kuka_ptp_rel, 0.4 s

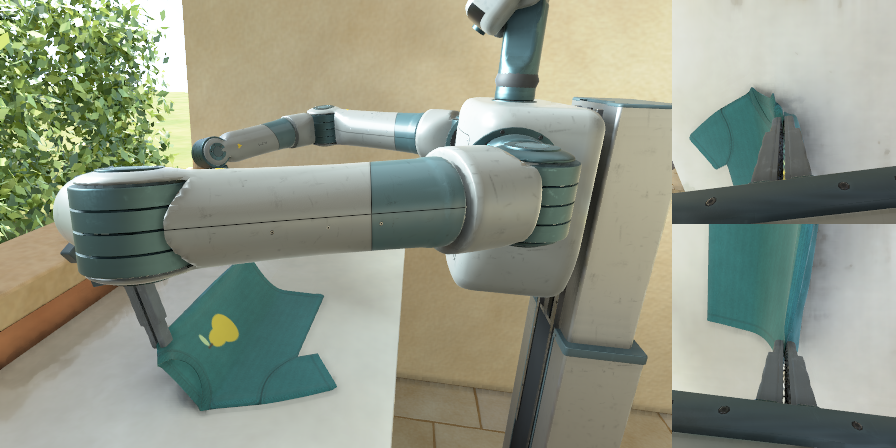R joints 89 33 -98 87 -77 91 -37, 603 -200 902, -29 0 -96, 96 0 -29, 3. L joints 90 32 -99 86 104 -91 -37, 604 188 902, -29 0 -96, 96 0 -29, 4. Torso joints 694. Base. Camera 215 797 1339, 15 -94 -32, -99 -17 3

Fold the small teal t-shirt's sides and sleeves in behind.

R: PTP_REL {A1 -0.08, A2 -0.08, A3 0.00, A4 -0.18, A5 -0.05, A6 -0.03, A7 -0.11}
R: GRIP(3.6)
L: PTP_REL {A1 -0.09, A2 -0.09, A3 0.05, A4 -0.25, A5 0.10, A6 -0.10, A7 -0.16}
L: GRIP(3.7)
